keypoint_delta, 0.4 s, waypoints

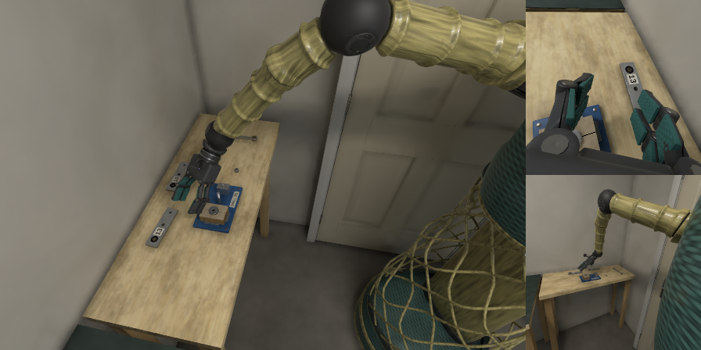R -233 719 553, -45 71 -54, -75 1 66, 66. Base. Camera 819, 0 73 68, 100 1 0

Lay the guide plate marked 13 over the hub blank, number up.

R377546511576488487540485421 B500500500
